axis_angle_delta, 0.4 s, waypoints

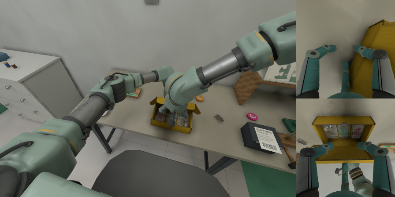R 484 7 164, 44 2 -90, 44 87 24, 72, tips 0 -42 146, 37 21 147, -42 22 146. L 636 -3 40, 7 -35 -93, -59 -77 24, 54, tips 0 35 146, 30 -18 146, -30 -18 146. Base. Head 16 45. Camera 102 23 596, 68 20 -71, 28 -96 0

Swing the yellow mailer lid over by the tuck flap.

right position: -0.3 -0.1 -0.8; rotation: -0.05 1.00 0.02 2.5; gripper: 5.7; thumb: 0.0 0.0 0.0; index: 0.1 0.0 0.0; middle: 1.9 -0.5 0.2
left position: -0.1 0.0 0.1; rotation: -0.17 -0.71 0.68 0.3; gripper: 5.4; thumb: 0.0 0.0 0.0; index: 0.0 0.0 0.0; middle: 0.0 0.1 0.0
base: 0.0 0.0 0.0
head: 0.1 0.0
